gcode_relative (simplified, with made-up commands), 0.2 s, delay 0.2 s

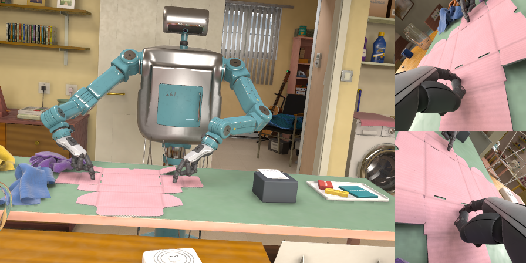R 569 -355 9, 1 1 -100, 56 83 2, 0, tips 32 78 94, 29 111 121, 6 40 64. L 551 54 9, 1 -2 -100, -59 80 -2, 0, tips 32 -78 94, 29 -110 121, 5 -40 64. Base. Camera 2008 -30 460, -98 6 -18, 5 100 8

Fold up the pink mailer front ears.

T1 G91 G1 X-2.0 Y6.2 Z-0.2
T2 G91 G1 X-1.9 Y6.4 Z0.0
